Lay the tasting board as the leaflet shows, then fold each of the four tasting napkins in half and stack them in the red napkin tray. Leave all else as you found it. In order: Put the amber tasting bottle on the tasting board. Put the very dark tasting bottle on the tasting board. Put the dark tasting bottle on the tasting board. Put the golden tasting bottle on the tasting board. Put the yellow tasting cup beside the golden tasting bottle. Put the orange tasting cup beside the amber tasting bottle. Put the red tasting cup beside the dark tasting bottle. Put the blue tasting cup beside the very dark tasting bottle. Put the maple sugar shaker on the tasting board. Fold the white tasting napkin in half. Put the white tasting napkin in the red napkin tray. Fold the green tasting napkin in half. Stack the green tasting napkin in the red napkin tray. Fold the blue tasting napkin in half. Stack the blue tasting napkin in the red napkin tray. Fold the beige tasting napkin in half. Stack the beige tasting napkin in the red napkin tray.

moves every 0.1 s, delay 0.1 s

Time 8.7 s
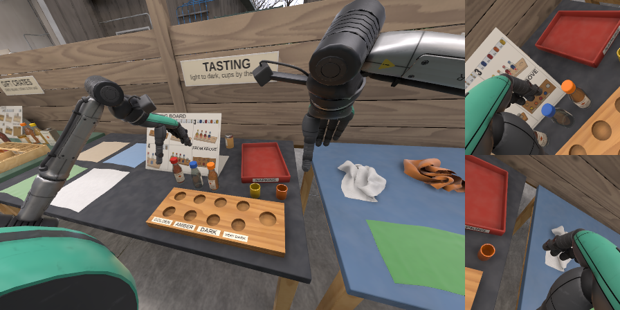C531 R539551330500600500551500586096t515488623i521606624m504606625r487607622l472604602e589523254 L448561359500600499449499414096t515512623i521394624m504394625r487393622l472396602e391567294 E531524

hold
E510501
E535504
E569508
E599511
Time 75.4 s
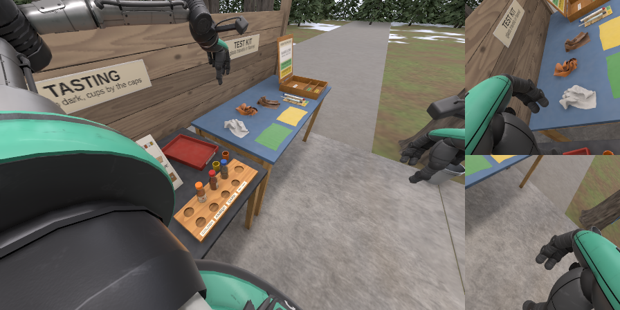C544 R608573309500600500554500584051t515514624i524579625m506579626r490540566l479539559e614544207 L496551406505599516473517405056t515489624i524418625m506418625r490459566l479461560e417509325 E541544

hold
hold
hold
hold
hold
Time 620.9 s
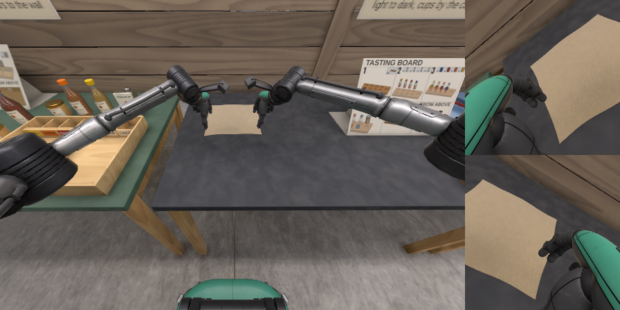C547 R525593386482598506501494600076t515501624i523592626m506592625r490540566l479539560e589541292 L474593384505600506499506400076t515499624i523408626m506408625r490459566l478461559e412555293 E500538

R500532509491501500500 L500533509490500500500
R500532508490500500500 L500533509490500500500
R500526506492500500500 L501526506493500500500
R500519503496500500500 L500518503496500500500
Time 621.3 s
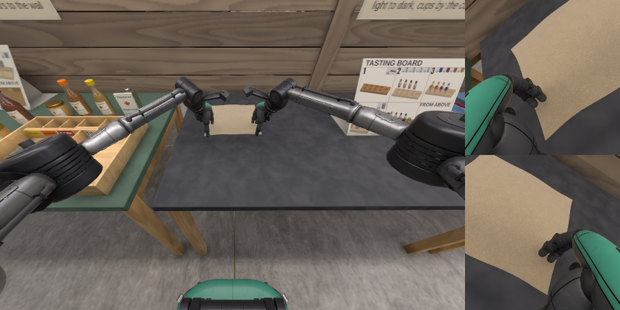C547 R525606389482598492501509600076t515501624i523592626m506592625r490540566l479539560e579546296 L474607387505600492498492400076t515499624i523408626m506408625r490459566l478461559e421557296 E500538

R500511500 L500511500
R501507499 L500507499
R500505500 L501505500
R500505500 L500504500
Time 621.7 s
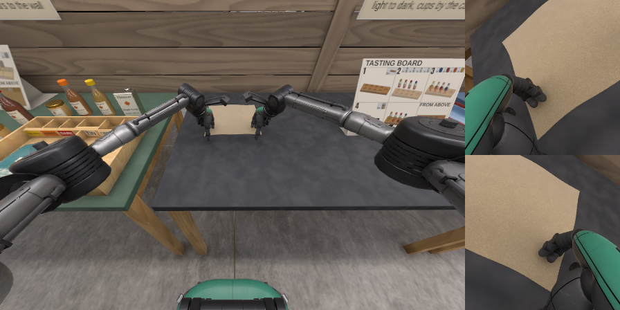C547 R525611390482598490501510599076t515501624i523592626m506592625r490540566l479539560e576549297 L474612388505599490498490401076t515499624i523408626m506408625r490459566l478461559e424559297 E500538

R500504500 L500503500
hold
Rm500502500
hold
hold
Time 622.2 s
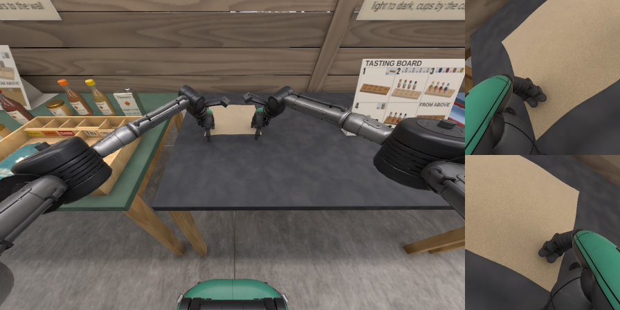C547 R525612390482598491501509600076t515501624i523592626m506591624r490540566l479539560e575550297 L474613388505599490498490400076t515499624i523408626m506408625r490459566l478461559e424559297 E500538

R500504499m500503501 L499502500m501500500
L499503500
L500503500
R500504499 L500503499
R500504497m499503502 L500503498
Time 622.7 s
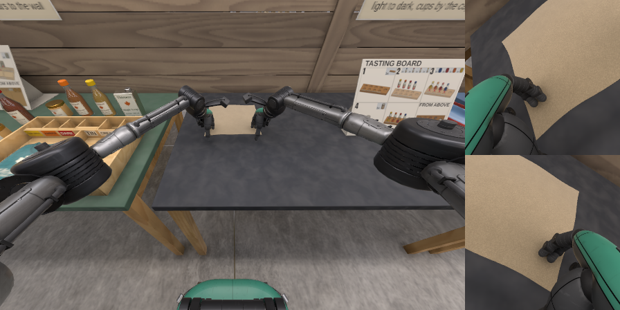C547 R525612390482598491501509600076t515501624i523592626m507591625r490540566l479539560e576550297 L474613388505599491499491400077t515499624i523408626m507407625r490459566l478461559e424560297 E500538

R500504495 L500503496m500501501
R500504492m499503501 L500503493
R500505490m500501501 L500503491
R500505488e508497498 L500504488m499505501
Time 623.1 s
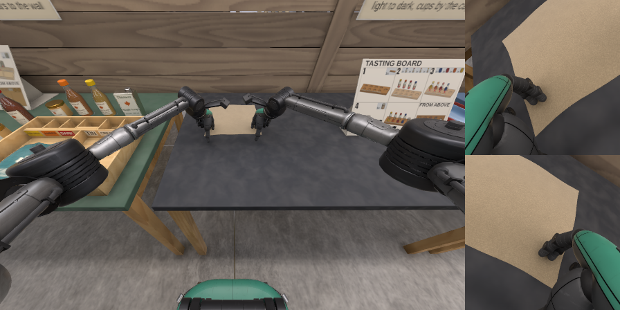C547 R525611388482598492501508600079t515501624i523592626m506598625r490540566l479539560e578550297 L474613386505599491498491400079t515499624i523408626m507403625r490459566l478461559e422560296 E500538

R500505486m500495501 L500504486m499507501
R500505483m499490501 L499504484m499509501
R500505482m499487501 L500504483m499510500
R500505483m499485500 L499504485m499511500e490500497
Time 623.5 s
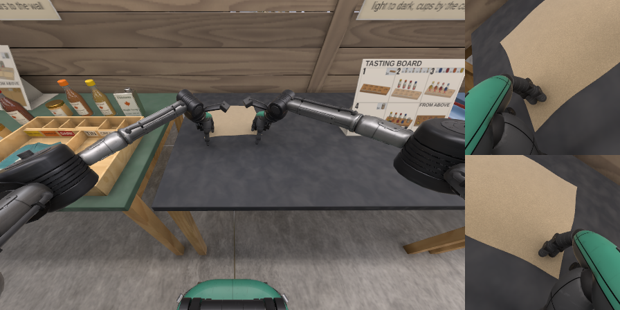C547 R525612383482598492501508600081t515501624i523592626m507602625r490540566l479539560e582549295 L474613381505600492498492400079t515499624i523408626m506403625r490459566l478461559e418561294 E500538

R500505486m499485500 L499504488m500511500
R500504491m499486500 L500503492
Rm499488500 Lm500508500
Rm499490500 Lm500507500
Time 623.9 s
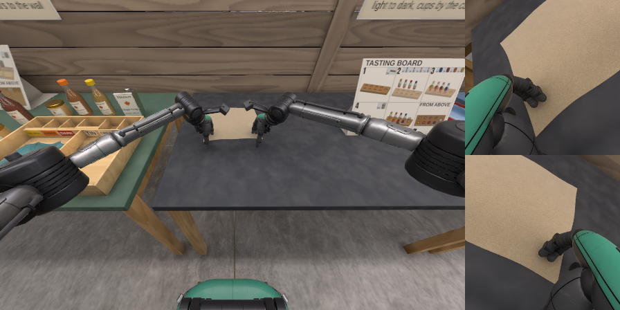C547 R524612379482598492501508600076t515501624i523592626m507592625r490540566l479539560e586548293 L474613377505599491498491400076t515499624i523408626m506409625r490459566l478461559e414561292 E500538

hold
L500503498
R500504497m499495501 Lm500505501
R500504496m499496501 L500503496498500500500m500504501
R500505494497500499500 L500503495
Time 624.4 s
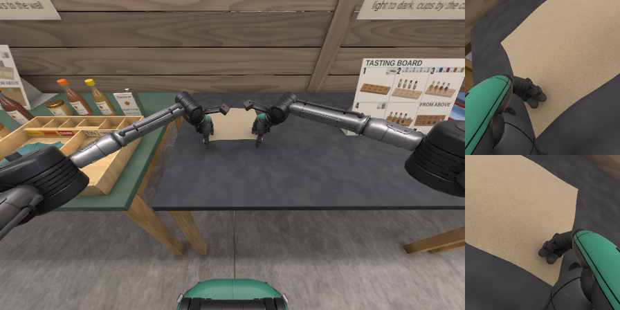C547 R524612379482598492501509600075t515501624i523592626m506589625r490540566l479539560e586548293 L474613377505599491498491400076t515499624i523408626m506410625r490459566l478461559e414561292 E500538

R501505492m499496500 L500504493m500504501
R500506491m499495500 L500504491
R500506489m499494500 L500504490m499505500
R501505488 L500505489
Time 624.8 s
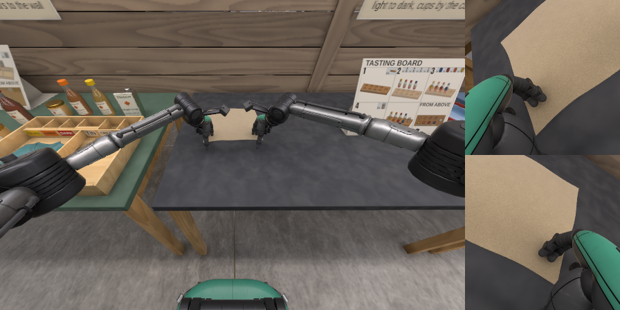C547 R524611377483598491501509600077t515501624i523592626m506593625r490540566l479539560e587548293 L474613375505599491498491400077t515499624i523408626m507406626r490459566l478461559e413562292 E500538

R501505488 L499505489497500500500
R500505488 L499504488
R500505487 L500504488m500508500
R501505486 L499505487m500508500
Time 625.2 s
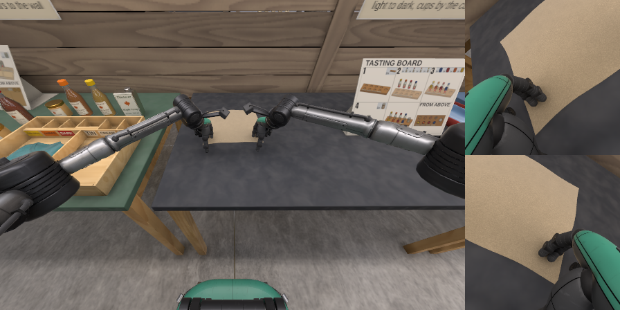C547 R524611373483598491501509600077t515501624i523592626m506593625r490540566l479539560e590548291 L474613371505599490498491400077t515499624i523408626m506406625r490459566l478461559e410562290 E500538

R500505486 L499505487m500508500
R500505486m499492501e506498496 L500504486
R500505485e507497496 L500504485m499508500
R501505485 L499504486
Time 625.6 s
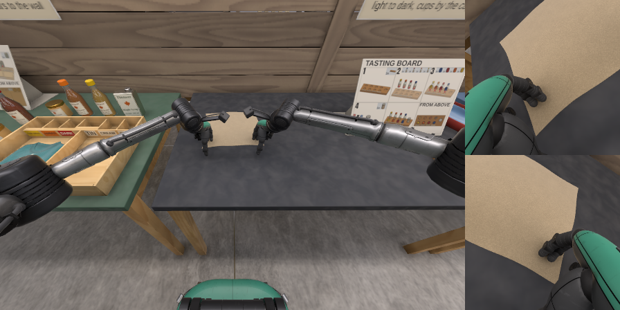C547 R524612368483598491501509600077t515501624i523592626m506593625r490540566l479539560e593548289 L473613366505599490498490400077t515499624i523408626m506408625r490459566l478461559e407563288 E500538

R501506487 L499504488
R500506490m500492500 L500504491m500507501
hold
L500504497m500506501
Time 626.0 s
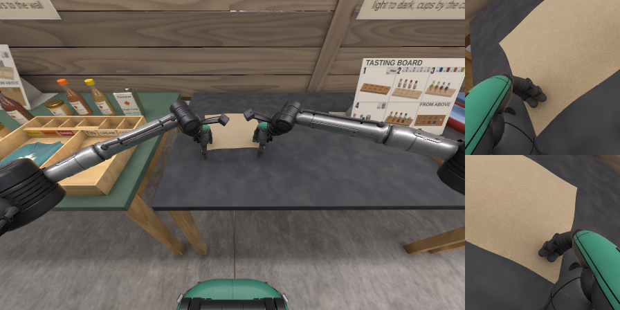C547 R524611364483598491501509600077t515501624i523592626m506593625r490540566l479539560e595547288 L473612362505599490498490400076t515499624i523408626m506408625r490459566l478461559e405563287 E500538

Rm499492500
hold
R500505495 L500504496
R501505492 L500505494
R501505489m499493501 L500505491
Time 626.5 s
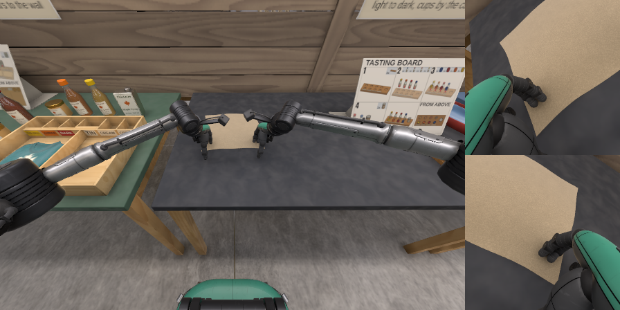C547 R524611364483598491501509600076t515501624i523592626m506592625r490540566l479539560e595547288 L473612362505599490498490400076t515499624i523408626m506408625r490459566l478461559e405563286 E500538

R501505487 L500505487
R500505485 L500505485
R500506484 L499505485e494498496
R500506484 L499505485
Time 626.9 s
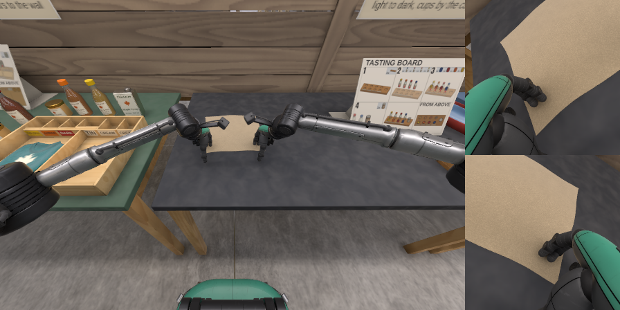C547 R524611359483598491501509600077t515501624i523592626m506593625r490540566l479539560e597547286 L473612358505599491498491400077t515499624i523408626m506407625r490459566l478461559e403564285 E500538

R500506484 L499505485
R500506484 L500505485
R500506484m499491500 L500505485
R500506483 L500505485
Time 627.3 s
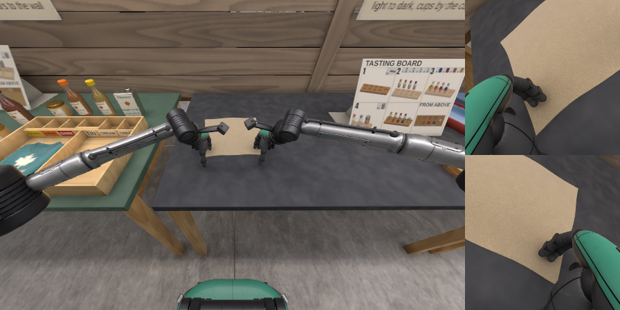C547 R524611354483598492501509600077t515501624i523592626m506593625r490540566l479539560e600547284 L473613353505599491498491400077t515499624i523408626m507407625r490459566l478461559e400563283 E500538

R501506483 L500505484
R501505484 L500505484m499508501
R500505484 L499505485
R500505484 L499505485m499509500
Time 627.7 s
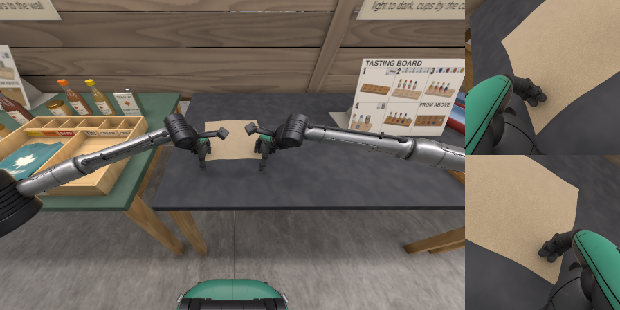C547 R524612349483598491501509600076t515501624i523592626m506592625r490540566l479539560e602547282 L473613348505599491498491400077t515499624i523408626m506406626r490459566l478461559e398564281 E500538

R500505484e505498496 L500505484
R500505484e505498496 L500505484
R500505484e504501496 L499505485
R500505484e505502495 L499505485
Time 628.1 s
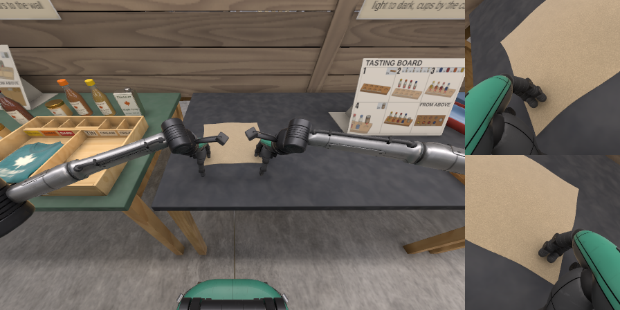C547 R524611343483598491501509600076t515501624i523592626m506592625r490540566l479539560e604547280 L473612342505599491498491400076t515499624i523408626m506408625r490459566l478461559e396564279 E500538

R500505483m500492501e505501495 L500505485
R501505484e505500495 L500505485
R501505484e504500496 L499505484
R500506485m499492500e503500497 L499505485
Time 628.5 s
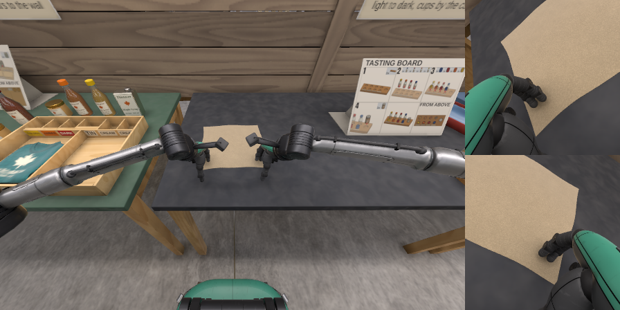C547 R524611338483598492501509600077t515501624i523592626m507593626r490540566l479539560e606547278 L473612337505599491498491400076t515499624i523408626m506408625r490459566l478461559e394564277 E500538

R500506487 L500505488
R500506489 L500505491
Lm500507501
Rm498491500
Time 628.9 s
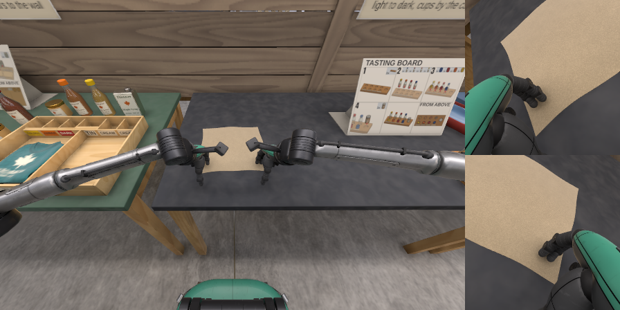C547 R524611335483598492501509600077t515501624i523592626m507593625r490540566l479539560e608547277 L473612334505599491498491400076t515499624i523408626m506408625r490459566l478461559e393564276 E500538

L500505496
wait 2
R501505496 L500505497
R501504497 L500504497
R500502497 L500502498m500508500
R500499498 L500499499
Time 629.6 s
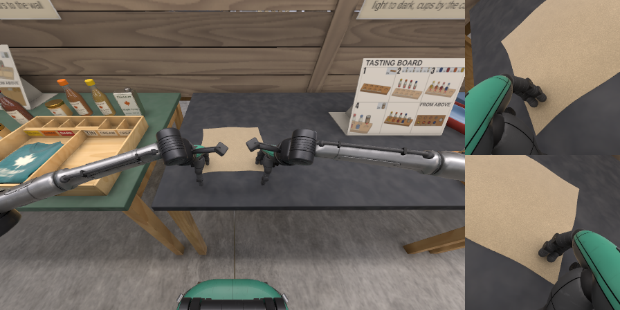C547 R524611334483598491501509600076t515501624i523592626m507592625r490540566l479539560e608547276 L473612333505599490498491400077t515499624i523408626m506407626r490459566l478461559e392564276 E500538

R500496500 L500496500
R501493504 L500492503m500502500
R500492509m500505500 L500491507m500495500
R500493510m501507500 L500493508m500493500
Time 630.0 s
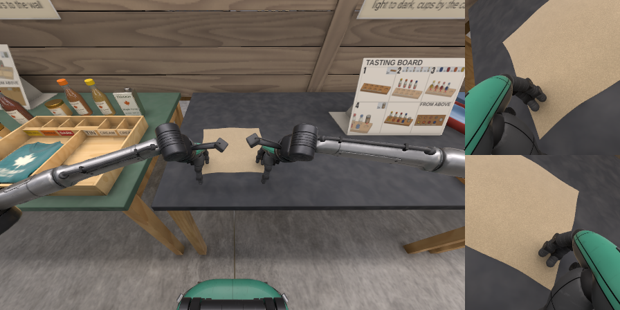C547 R524609335483598489501511599073t515501624i523592626m505584625r490540566l479539560e607546277 L473610334505599489498489401073t515499624i523408626m506415625r490459566l478461559e393563276 E500538

R500497506m501507500 L500496505
R500499502
hold
hold
hold
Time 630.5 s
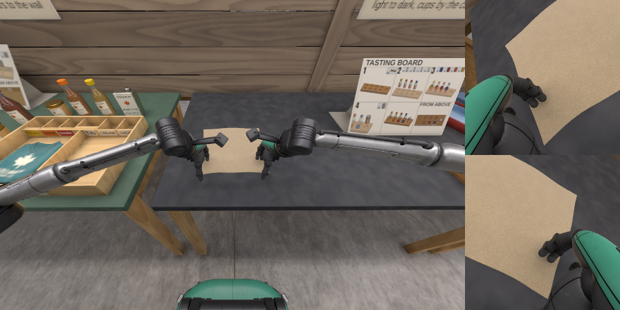C547 R524608337483598489501511599076t515501624i523592626m506592625r490540566l479539560e607545278 L473609336505599488498488401076t515499624i523408626m506408625r490459566l478461559e393563277 E500538

hold
R500501500 L499501500
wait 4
R500500501 L499500501 B499500500
R500500502 L500500502 B498500500
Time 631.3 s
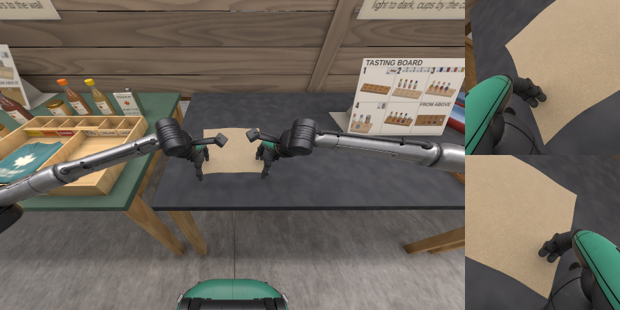C547 R524608338483598489501511599076t515501624i523592626m506592625r490540566l479539560e607545278 L473609336505599488498488401076t515499624i523408626m506408625r490459566l478461559e393563277 E500538

R500500503 L500499503 B497501500
R500499504 L500499504 B496501500
R499499505 L500500505 B494500500
R500499506 L501500506 B493500500
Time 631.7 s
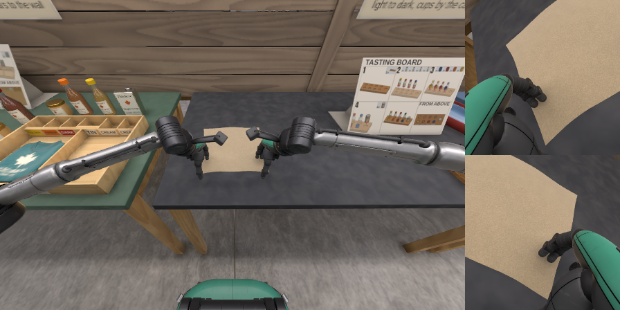C547 R524608339483598489501511599076t515501624i523592626m506592625r490540566l479539560e606545278 L473609338505599488498488401076t515499624i523408626m506408625r490459566l478461559e394563278 E500538

R501500507 L501499507e503497504 B492500500
R501500509 L500499508e503496504 B491501500
R500500510 L500500510 B490501500
R500499510 L500500511 B490501500
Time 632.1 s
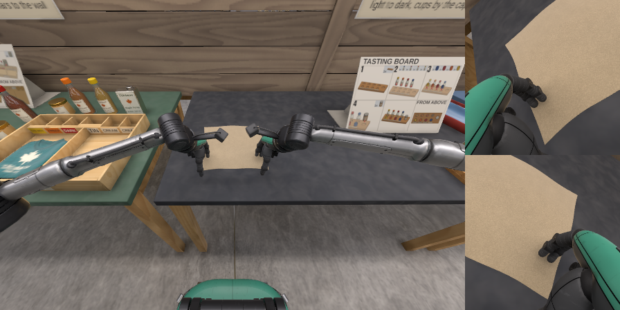C547 R524609343483598489501511599076t515501624i523592626m506592625r490540566l479539560e605546280 L473609341505599488498488401076t515499624i523408626m506408625r490459566l478461559e395562280 E500538

R500500511 L501500511 B489500500
R501500512 L501499512 B487500500
R501500513 L501499513 B486501500
R501499513 L501499513 B486501499
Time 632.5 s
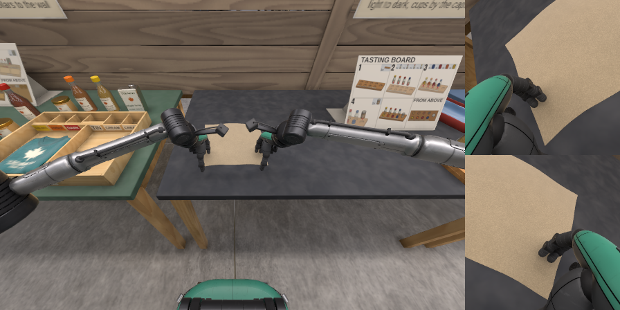C547 R524609348483598489501512599076t515501624i523592626m506592625r490540566l479539560e603546282 L473609346505599488498488401076t515499624i523408626m506408625r490459566l478461559e397562281 E500538

R500499514 L500500514 B486501499
R501500516 L500500516 B485501500
R501500516e494497506 L501499516 B484501500
R500499516 L501499515 B484501500
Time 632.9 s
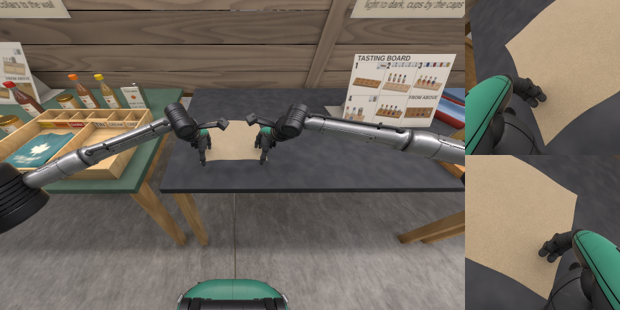C547 R525609354483598489501512599076t515501624i523592626m506592625r490540566l479539560e601546284 L474609353505599488498488401076t515499624i523408626m506408625r490459566l478461559e400562284 E500538

R501498516 L501499515 B483501500
R501499517 L501499517501499500500 B483501500
R501500517 L500500517 B483501500
R500500517 L501499517 B483501500
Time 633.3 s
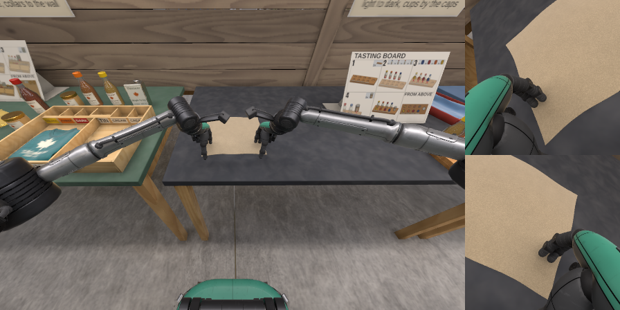C547 R525608362483598489501512599076t515501624i523592626m506592625r490540566l479539560e597545287 L474609360505599489499489401076t515499624i523408626m506408625r490459566l478461559e404562287 E500538

R501500517 L500500517 B482501500
R501499517 L501499517e510495508 B482501499
R501499517 L501499517500500500500 B483501499
R500499517 L501499517 B483501500
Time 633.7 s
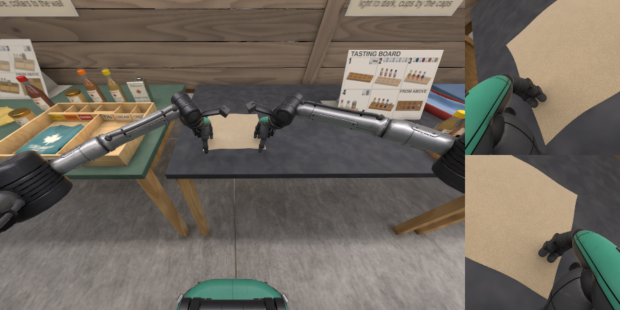C547 R526608369483598489501512599076t515501624i523592626m506592625r490540566l479539560e593546290 L474609367505599489499489401076t515499624i523408626m506408625r490459566l478461559e408561290 E500538

R501500517 L500500517 B483501500
R501500516 L500500516 B484501500
R500499515 L501499515 B484501500
R500500516 L501500515 B484501500
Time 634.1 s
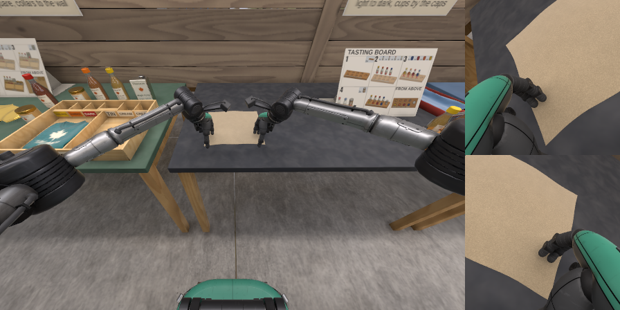C547 R526608376483598489501512599076t515501624i523592626m506592625r490540566l479539560e589547293 L474609374505599488499488401076t515499624i523408626m506408625r490459566l478461559e413560293 E500538

R500500515e489498506 L501499514 B485501500
R501500514 L501499514 B486500500
R501500514 L500500514 B486500500
R501499513 L501500513 B487501500
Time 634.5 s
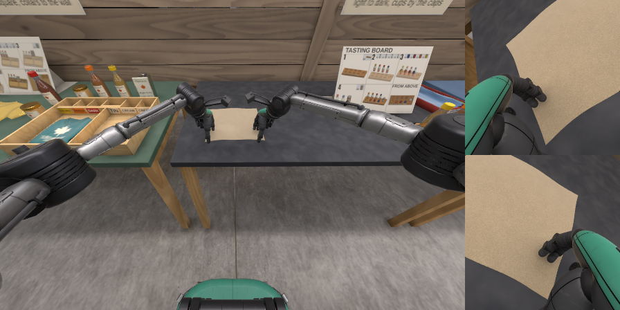C547 R526608382483598489501512599076t515501624i523592626m506592625r490540566l479539560e584546295 L475609381505599488499488401076t515499624i523408626m506408625r490459566l478461559e418559295 E500538

R501499511 L500499512 B488501499
R499499511 L500499511 B488501499
R501500511 L500500510 B489501500
R500500509 L501500509 B491500500
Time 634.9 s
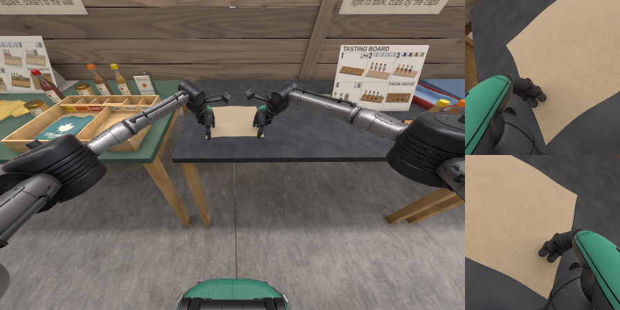C547 R526608388483598489501512599076t515501624i523592626m506592625r490540566l479539560e579547297 L475609386505599488499488401076t515499624i523408626m506408625r490459566l478461559e423558297 E500538

R501500508 L501500509 B492500500
R501500508 L502500508 B492501500
R500500506 L500499506 B493501500
R498499504 L499499504 B495500500
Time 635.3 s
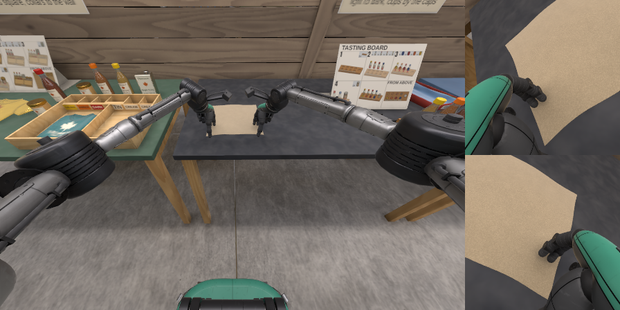C547 R527608391483598489501512599076t515501624i523592626m506592625r490540566l479539560e575547298 L475609389505599488499488401076t515499624i523408626m506408625r490459566l478461559e427557298 E500538

R500500504 L500499504 B496500500
R501500504 B497500500
L500500502
hold
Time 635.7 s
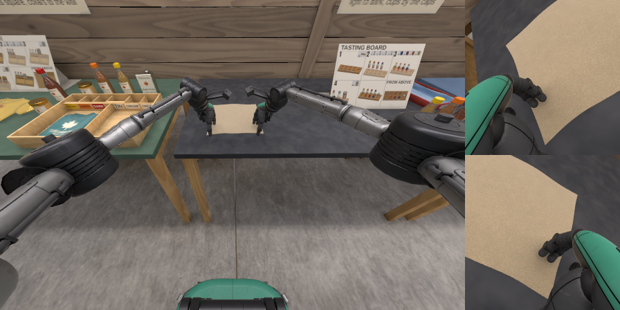C547 R527608393483598489501512599076t515501624i523592626m506592625r490540566l479539560e573548298 L475609391505599489499489401076t515499624i523408626m506408625r490459566l478461559e429557298 E500538

R500500500
hold
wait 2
R500501499 L500501499
R500503499 L501503499
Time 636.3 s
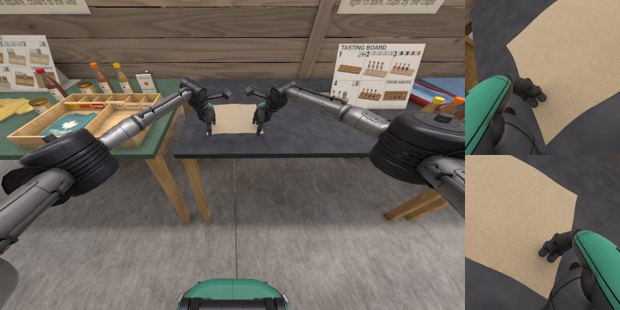C547 R527608393483598489501511599076t515501624i523592626m506592625r490540566l479539560e573548298 L475609391505599489499489401076t515499624i523408626m506408625r490459566l478461559e429557298 E500538

R500505499 L501505498
R500505499 L502506498
R500505499 L501506499
R500504500 L501505499
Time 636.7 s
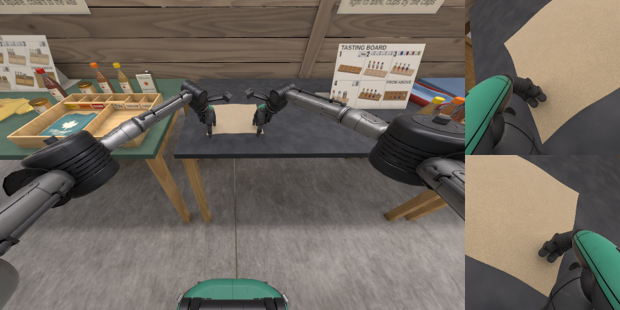C547 R527610392483598489501511599076t515501624i523592626m506592625r490540566l479539560e573549298 L476611390505599489499489401076t515499624i523408626m506408625r490459566l478461559e429558298 E500538

R500503500 L500504499
R500504499 L500503500
R500505499 L500504500
L500504500
